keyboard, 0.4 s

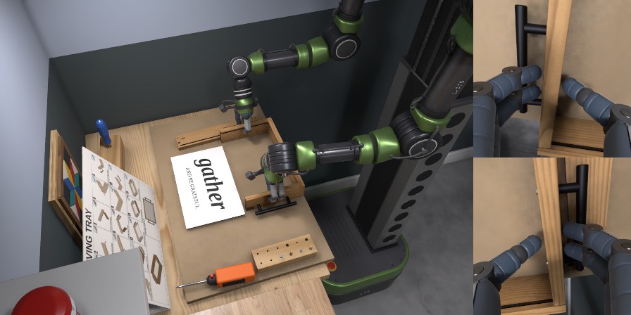R 0 1029 999, -2 100 9, -29 -9 95, 23, tips 0 -20 145, 12 20 146, -12 20 146. L 86 1030 710, 3 100 -8, -29 9 95, 21, tips 0 19 144, 12 -19 145, -12 -19 146. Base. Camera 1951, -2 77 64, 100 3 0

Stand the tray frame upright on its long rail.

R> f2 z6 L> d1 f1 z7
